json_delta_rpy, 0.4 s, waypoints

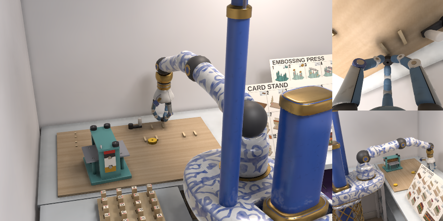R 723 -65 46, 7 0 -100, 98 18 7, 19, tips 0 -16 146, 14 9 146, -17 10 146. Base. Camera -883 790 935, 80 -43 -43, -48 -88 -1

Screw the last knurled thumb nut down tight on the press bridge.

{"arm": {"position": {"x": -37.5, "y": 51.3, "z": 63.7}, "rotation": {"roll": -0.2, "pitch": -0.2, "yaw": 26.6}, "grip": 0.02, "thumb": {"thumb_x": 0.0, "thumb_y": 11.0, "thumb_z": -5.0}, "index": {"index_x": -14.0, "index_y": -10.0, "index_z": -8.0}, "middle": {"middle_x": 14.1, "middle_y": -8.0, "middle_z": -6.9}}, "base": {"forward": 0.0, "left": -0.1, "turn_left": 0.0}}
